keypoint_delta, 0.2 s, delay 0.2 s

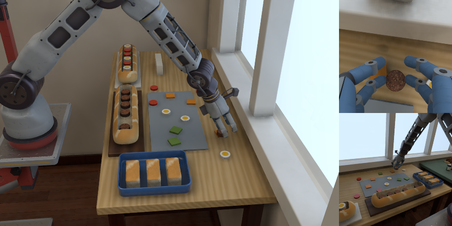R 203 724 1044, 42 90 11, 26 0 -97, 30, tips 18 -23 145, 18 22 146, -18 24 146, -18 -25 146. Base. Camera 779, 0 54 84, 100 0 0

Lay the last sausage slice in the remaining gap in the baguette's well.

R467488490476495528505495552i500500500m500498499r500503499
